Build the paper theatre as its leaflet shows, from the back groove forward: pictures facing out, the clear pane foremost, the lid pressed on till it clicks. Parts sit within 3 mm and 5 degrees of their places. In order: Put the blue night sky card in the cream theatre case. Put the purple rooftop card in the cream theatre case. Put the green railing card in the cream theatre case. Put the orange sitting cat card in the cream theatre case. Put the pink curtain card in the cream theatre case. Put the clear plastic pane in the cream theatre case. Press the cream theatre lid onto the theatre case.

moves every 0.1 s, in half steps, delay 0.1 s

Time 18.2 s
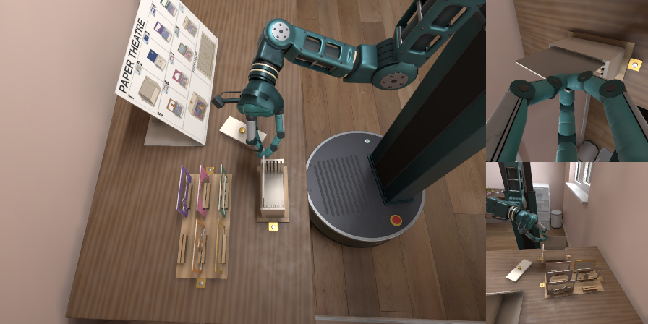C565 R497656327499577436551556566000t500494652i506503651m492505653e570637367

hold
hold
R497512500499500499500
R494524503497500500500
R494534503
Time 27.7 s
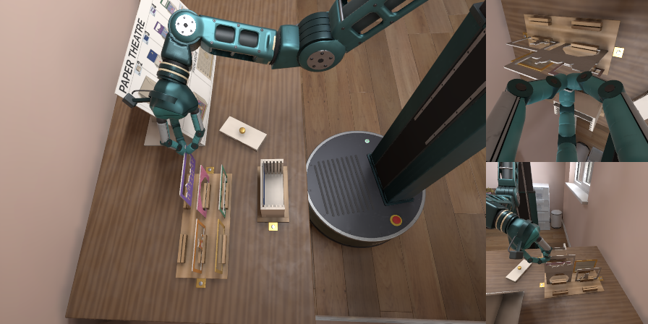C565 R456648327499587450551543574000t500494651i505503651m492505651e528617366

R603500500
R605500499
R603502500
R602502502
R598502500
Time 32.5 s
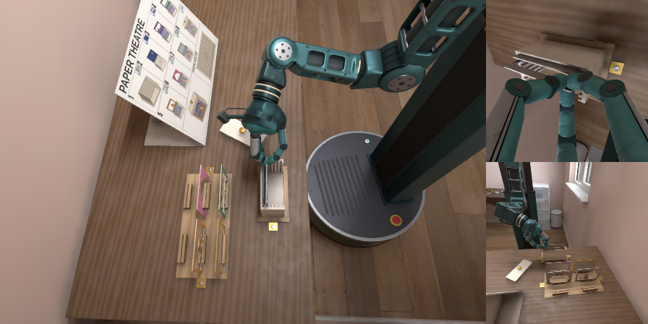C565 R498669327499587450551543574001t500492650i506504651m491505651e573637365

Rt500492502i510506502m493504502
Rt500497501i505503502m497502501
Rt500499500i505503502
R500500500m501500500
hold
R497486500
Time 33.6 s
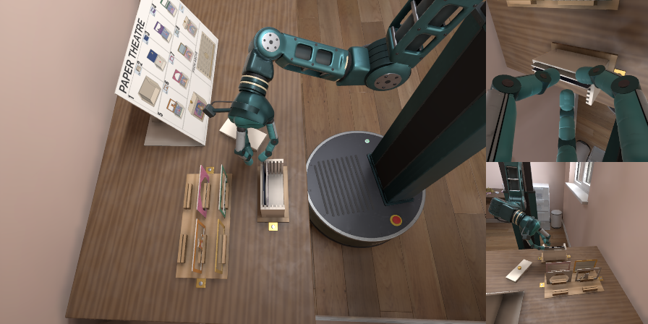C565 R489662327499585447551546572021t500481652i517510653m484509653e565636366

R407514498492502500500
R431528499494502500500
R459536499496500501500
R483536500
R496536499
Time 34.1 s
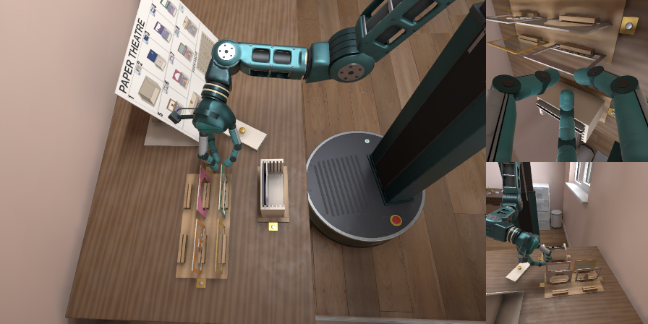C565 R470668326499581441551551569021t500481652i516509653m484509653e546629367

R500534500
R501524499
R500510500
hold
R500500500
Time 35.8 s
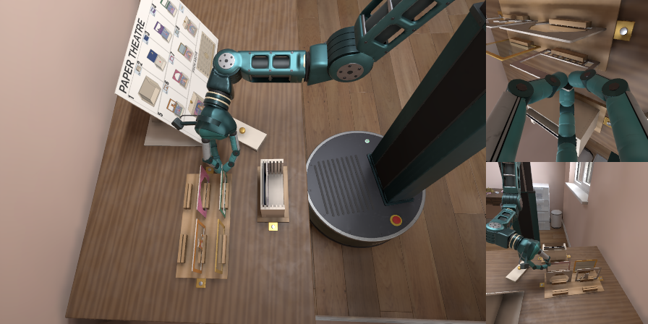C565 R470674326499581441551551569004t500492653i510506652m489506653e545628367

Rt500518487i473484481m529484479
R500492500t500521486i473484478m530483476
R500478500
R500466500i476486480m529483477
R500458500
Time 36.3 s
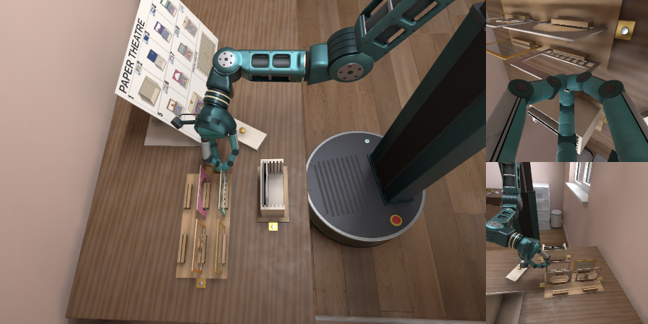C565 R470672326499581441551551569000t500494651i504503650m491505652e545629367

R500444500
R500428500
R513422501
R534428502
R559448502
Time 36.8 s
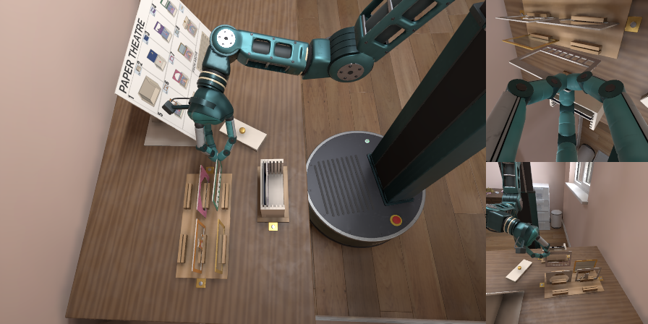C565 R471655326498581442551551569000t500494651i505503651m492505652e546629367

R583474503
R598494503
R600500503
R583504503
R559510502
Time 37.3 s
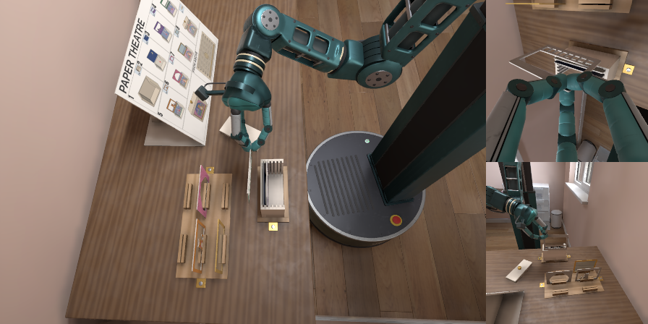C565 R493648327498581442551551569000t500494651i505503651m492505652e564636367

R533512501
hold
hold
hold
hold
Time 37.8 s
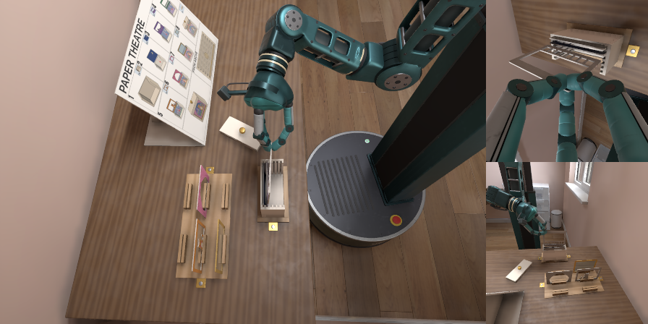C565 R501650328498581441551551569000t500494651i505503651m492505652e572637366

R501502499501498499500
R503506497504494499500
R501508496506494500500
R500510497506496500500
R500510497
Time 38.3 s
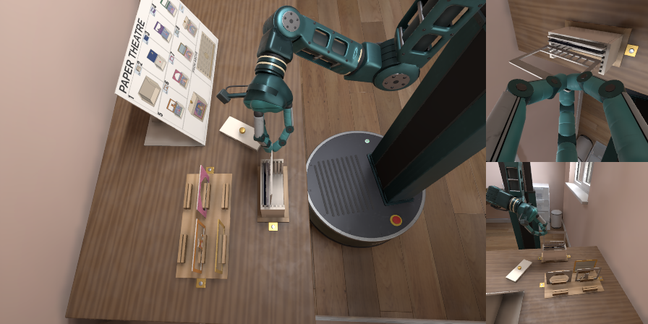C565 R502651327501582443549549572000t500494651i505503651m492505652e571637366

R500510497
R501510499
R501508499
R500508497
R499510499
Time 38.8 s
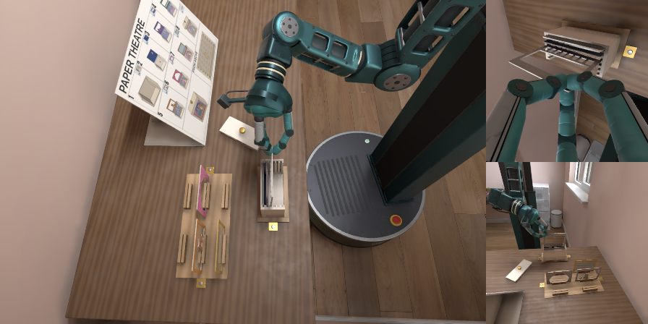C565 R502654327501583445549548573000t500494651i505503651m492505652e571637366

R500510500
R500510503497500500500
R499510504496500501500
R499508504
hold
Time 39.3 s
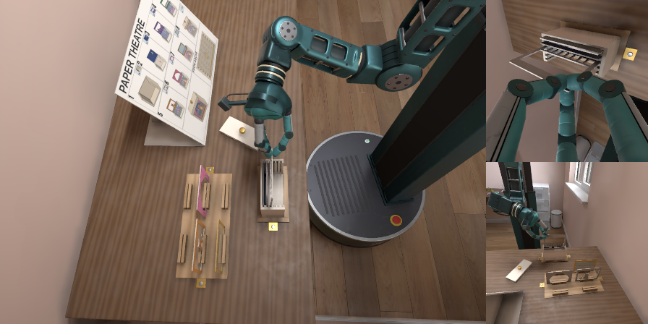C565 R502656327501582443549549572000t500494651i505503651m492505652e572637366

hold
hold
R499510501497500500500
R494522503494500500500
R494528503
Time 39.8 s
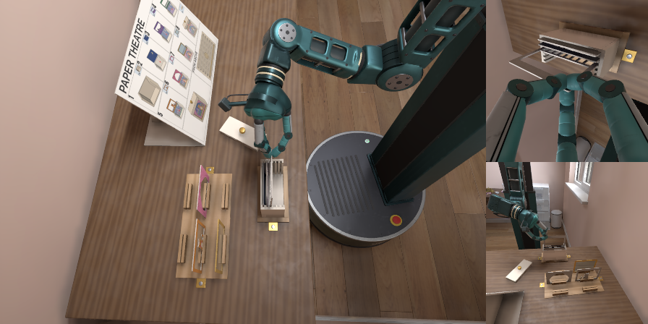C565 R501658327501581442549551571000t500494651i505503651m492505652e573637366

R497530503
R499532501
R500532500
R500528500
R500520500
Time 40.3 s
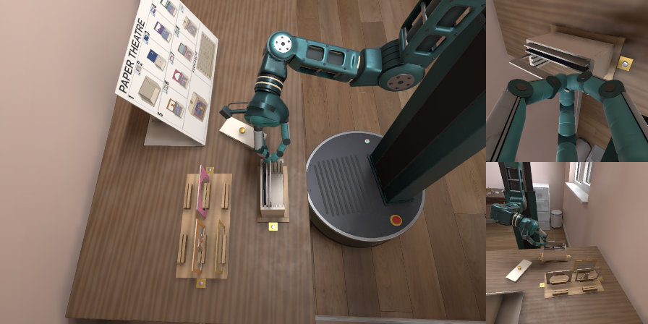C565 R501667328501581441549551571000t500494651i505503651m492505652e573637366

R500510500
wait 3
Rt500512492i483490487m521488485
Rt500499498i498499497m505497495
Rt500489501i509505501m494503500
Rt500489502i510506502m492504500
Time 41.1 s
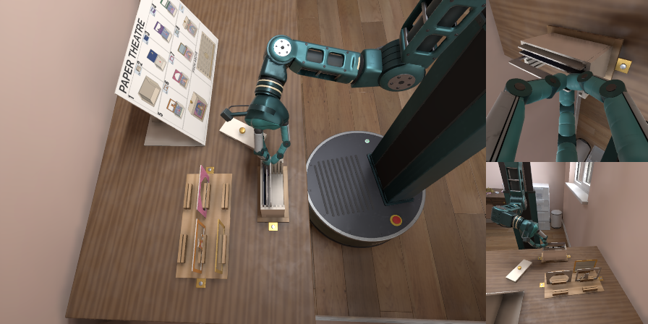C565 R501669328501581441549551571000t500492651i506503650m491505652e574638366

Rt500491502i511506503m492505501
Rm495503501
Rm499501500
hold
R497500500i505503502
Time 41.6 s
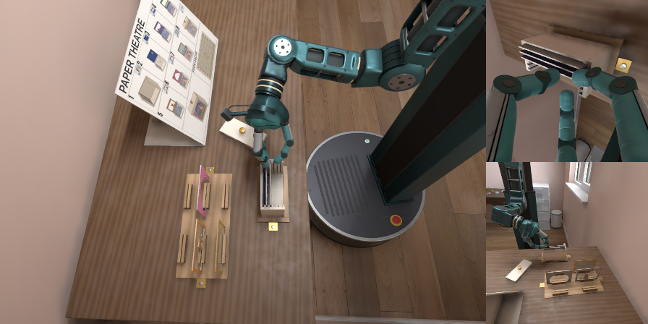C565 R501669328501581441549551571019t500482653i514508652m483510652e574638366

R497494500
R499476499i505503502
R494462494i504502501
R470466476i499500500
R444480454497502500500i498499499
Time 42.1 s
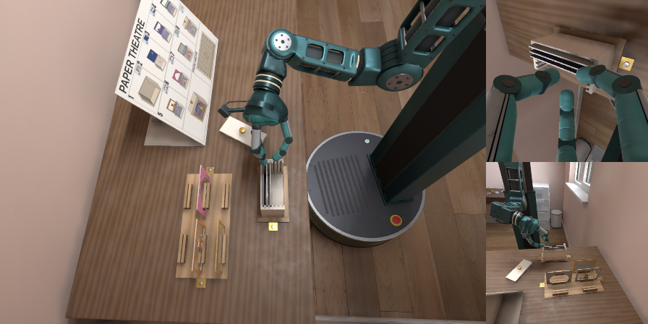C565 R499663327501581441549551571023t500482653i519511653m484509652e573637366

R429492441
R423500439i498499499
R423502439497502500500
R423502439
R423502439499504501500
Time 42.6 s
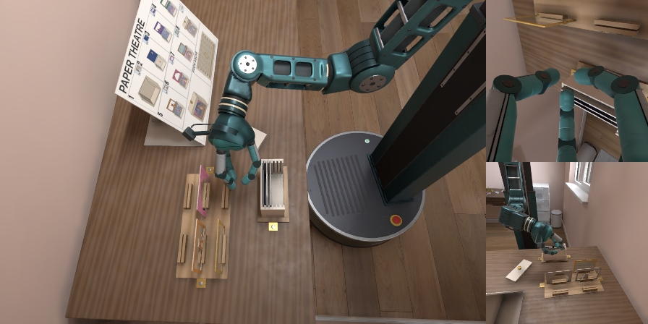C565 R480662310501580439550552569021t500482653i516509652m484509652e555633363

R423504439
R423504439499504501500
R426506442
R443520455
R463534472
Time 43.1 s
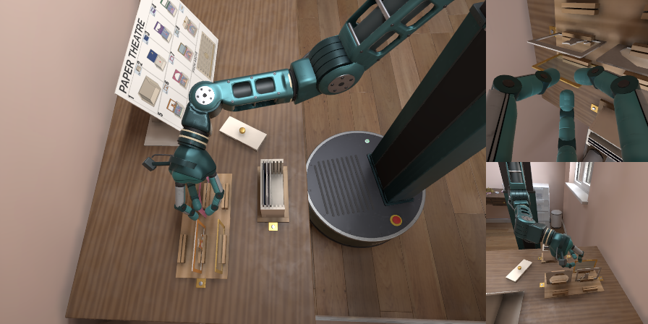C565 R459663294500579439551553568021t500482653i516509652m484509652e535622355

R483538489
R494534497499502501500
R500532500
R500528500
R500518500
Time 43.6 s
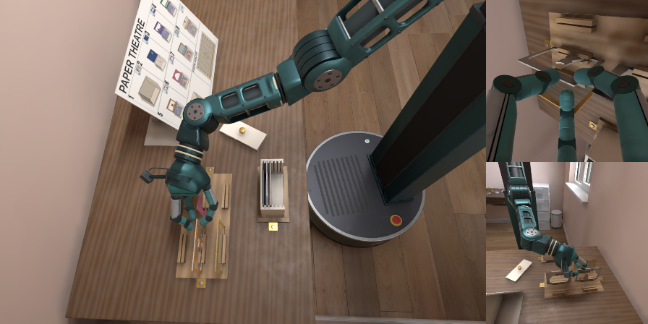C565 R456673291499579438552553567021t500482653i516509652m484509652e527614352

hold
hold
hold
R501500501t500503500i498499500m502499500
Rt500505500i496498500m504498500
Rt500505500
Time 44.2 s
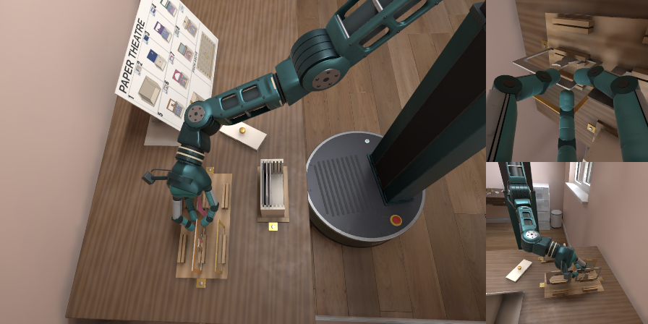C565 R456674291499579438552553567019t500483653i515509652m484509652e526614352

Rt500505500i496498500m504498500
Rt500505500i496498500m504498500
Rt500505500i496498500m504498500
Rt500505500i496498500m504498500
Rt500506500i496497500m505497500
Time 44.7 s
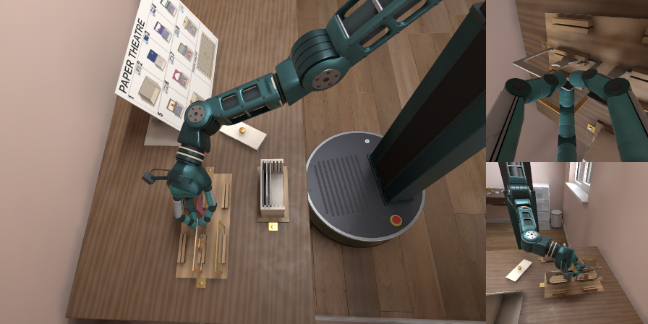C565 R456674292499579438552553567006t500490653i510506652m489506653e526614352

Rt500500499i496497500m500500499
Rt500499499i495497500m500500499
Rt500510494i489494493m512493492
Rt500520490i480488485m523487485
R500498500t500520489i479488483m524486484
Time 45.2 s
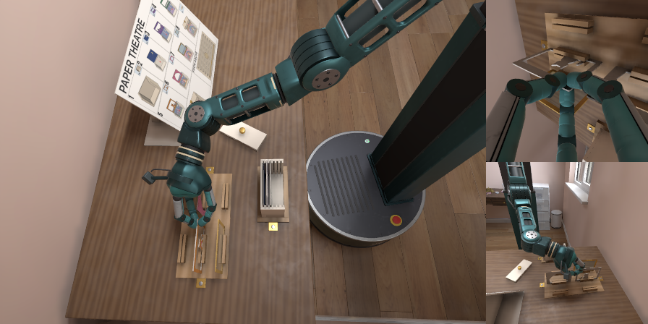C565 R456674292499579438552553567000t500493652i506504653m490505652e526614352

R500484500t500518490i481489485m522487485
R500470500i480489485
R500458500t500518489i480488484m523487484
R500446500
R501430501i479488483
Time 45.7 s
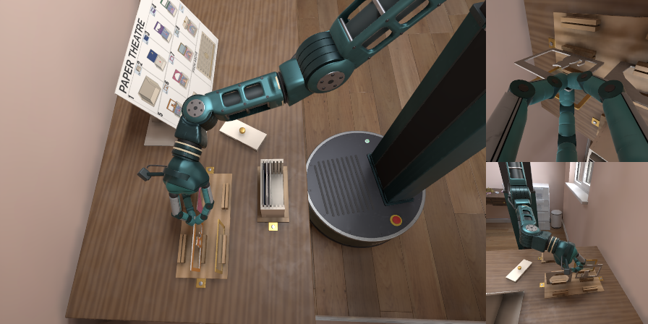C565 R456667291499579438552553567000t500494652i506503652m491505652e528616352

R507420504t500519489i478487483m524486483
R526426519t500520488i478487482m524486482
R549442536t500522486i476486479m527484479
R570468551t500523485i474485478m528484478
R581490563
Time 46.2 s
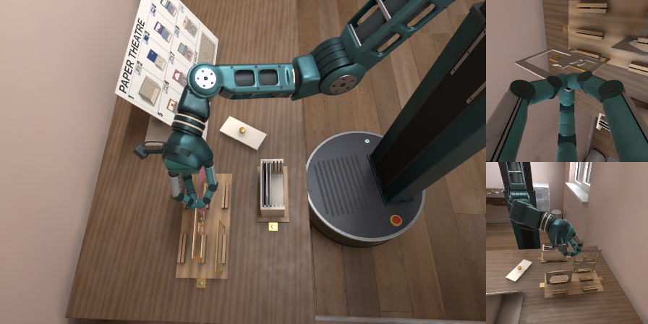C565 R463648297498579438552553567000t500494652i506503652m492505652e536622355

R587500565
R588502564
R587504563
R586504564
R586502564
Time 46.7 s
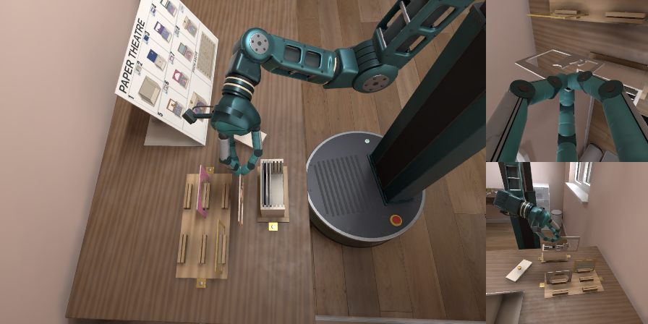C565 R487648315498579438552554567000t500494652i506503652m492505652e557634363

R581502560
R561508546
R540512531
R520510514
hold
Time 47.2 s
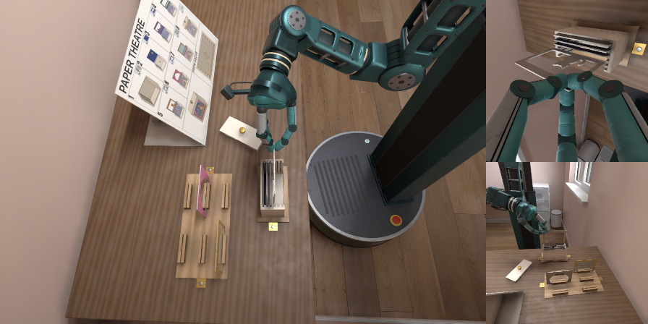C565 R504650328498579438552554567000t500494652i506503652m492505652e574638366

hold
hold
hold
R499504499
R497510497500502500500
R497510497
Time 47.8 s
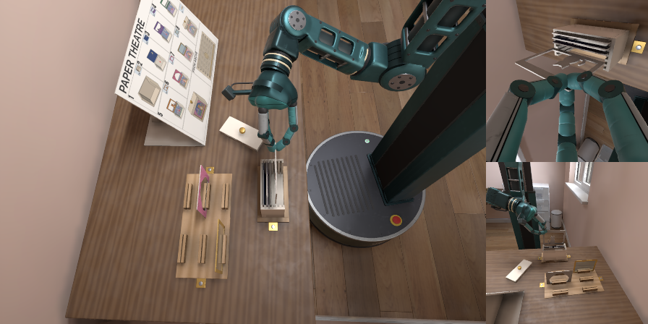C565 R504650327499579438552553567000t500494652i506503652m492505652e575638366

R500508497501500501500
R501510499
R500510500
R499508499
R499508496
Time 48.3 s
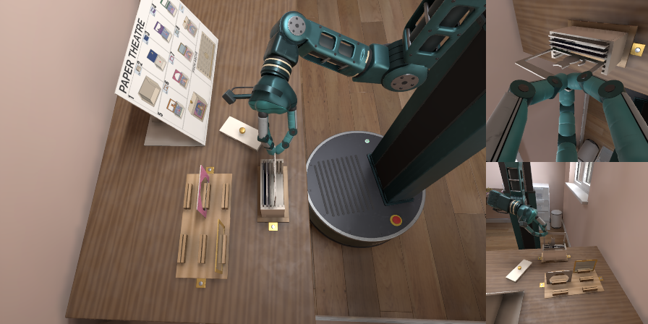C565 R503653327498579439552553567000t500494652i506503652m492505652e576638366

R500510497
R501510501
R501510504497500500500
R501512504496500499500
R500510503496500499500
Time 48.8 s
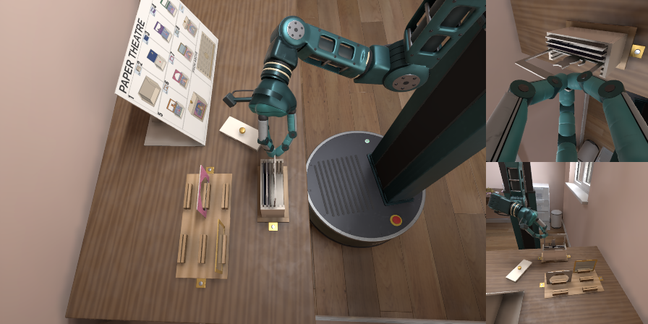C565 R503656327498579438552554567000t500494652i506503652m492505652e577638366

hold
hold
hold
R499510501499500501500
R497522503497500500500
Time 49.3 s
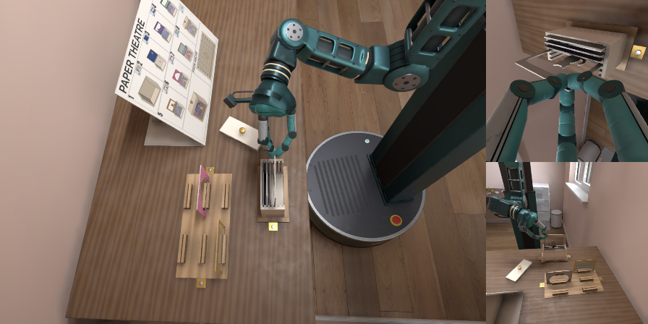C565 R503657327498577437552555565000t500494652i506503652m492505652e577638366

R497528503
R497530503497500500500
R499532501
R500532500
R500526500
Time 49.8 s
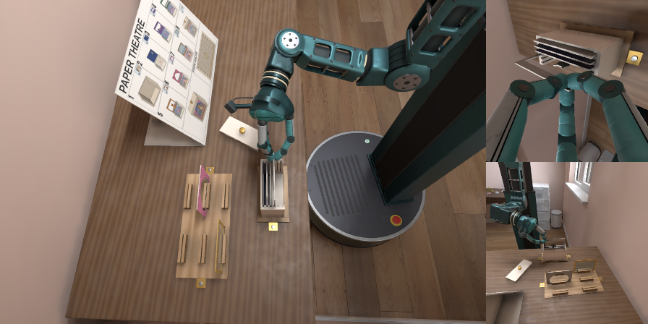C565 R503664328498576435552556564000t500494652i506503652m492505652e577638366

R500518500
R500510500
hold
hold
hold
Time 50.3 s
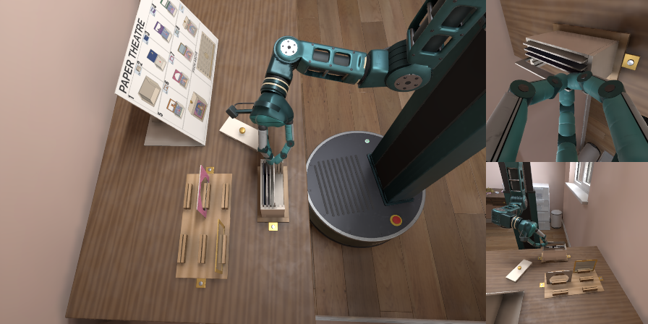C565 R503669328498576435552556564000t500494652i506503652m492505652e578638366

Rt500512493i486492490m515491490
Rt500499500i499500500m501500500
Ri501500500m499500500
Rt500499500i501501500m499501500
Rt500499499i501501499m499501499
Rt500498499i502501499m499501499
Rt500490500i507504500m493504500
Rt500488500m492505500
Rt500492500m495503500
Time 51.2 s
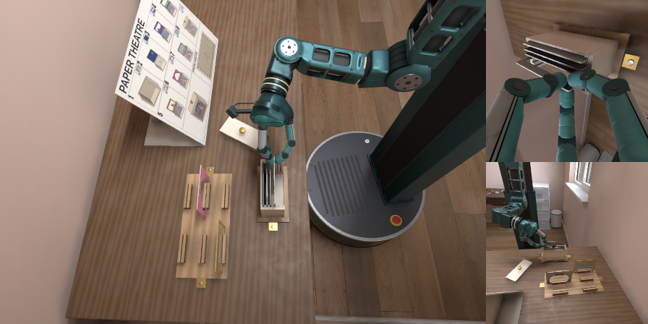C565 R503669328498576435552556564008t500489652i510506652m488507652e578638366

Ri505503501m499500500
R500500500t500501500m502499500
R500498500i505503501
R497486500
R497466500i504502501
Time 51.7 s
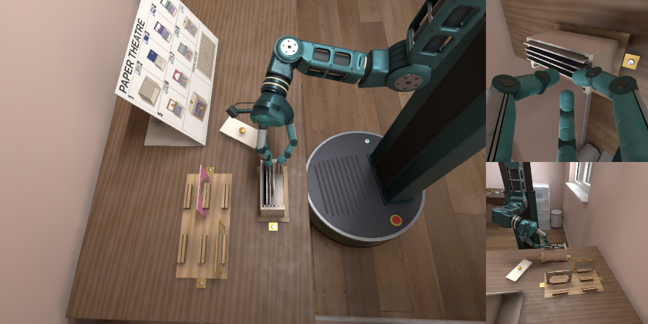C565 R503668328498576435552556564019t500482652i515508652m484509652e578638366

R479460499503500500500i500500501
R443474498506500500500i499499500
R417488497508500500500
R402498497511500500500
R400502497511500500500
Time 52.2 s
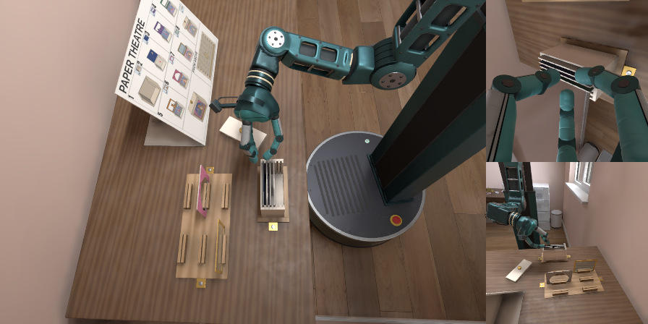C565 R492661327498578438552554567021t500482652i517510653m484509652e567636367

R401502496511500500500
R402502497513500501500
R404502498513500501500
R418512498510500501500
R441528498507500501500
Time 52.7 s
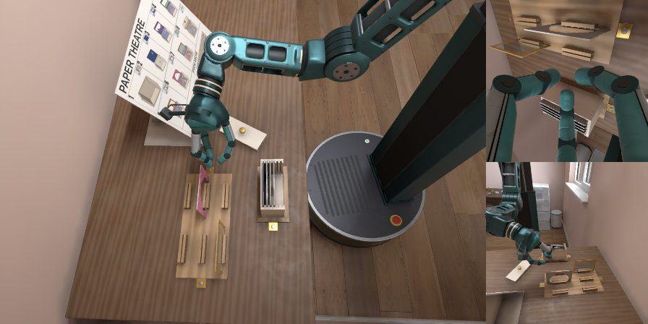C565 R465662326500585447552546572020t500482652i517510653m484509652e540626367

R467536499
R489536500
R499532501
R501530501
R500522500
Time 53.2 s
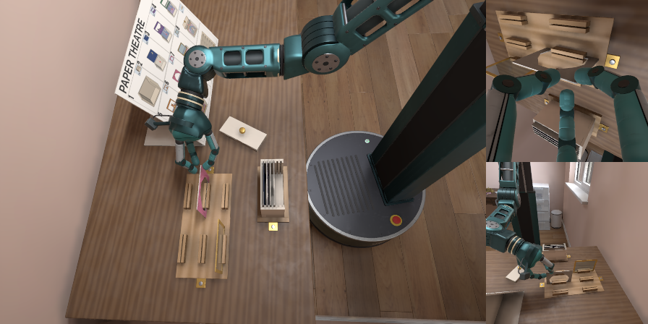C565 R456671326500586450551543574020t500482652i517510653m484509652e531619366

R500510500
R500502500
hold
hold
Rt500504500i496497500m504498500
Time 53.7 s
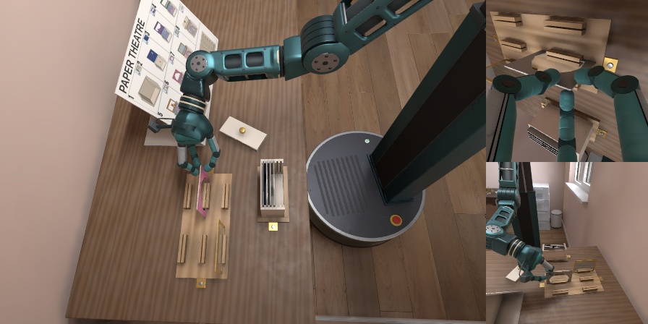C565 R456674326499586450551544574020t500482652i517510653m484509652e530619366

hold
Rt500504500i495497500m504498500
Rt500504500i495497500m504498500
R500500500t500504500i495497500m504498500
Rt500504500i495497500m504498500
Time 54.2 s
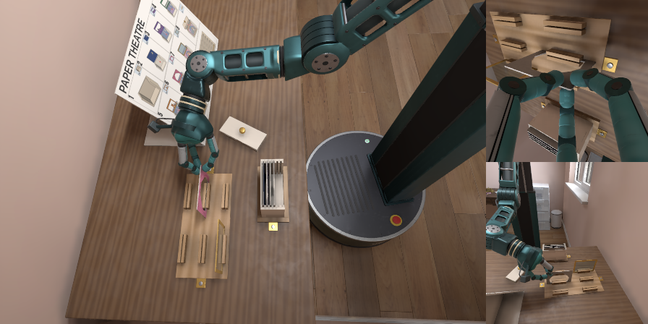C565 R456674326499586450551544574009t500487652i511506653m489506652e531619366

Rt500504501i495497500m504497500
Rt500504500i497498499m500500499
Rt500505500i500500499m500500499
Rt500505497i493496496m508496496
Rt500513492i482490488m519489489
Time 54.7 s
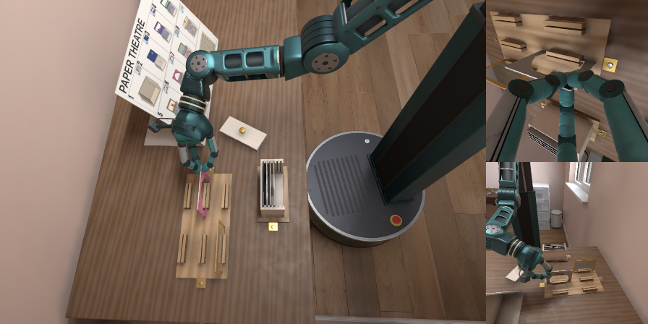C565 R456674326499586450551544574003t500492653i508505653m489506653e530619366

Rt500520486i473484479m528484479
R500492500t500522485i471483476m530483476
R500480500i472484477m529483477
R500468500
R500460500
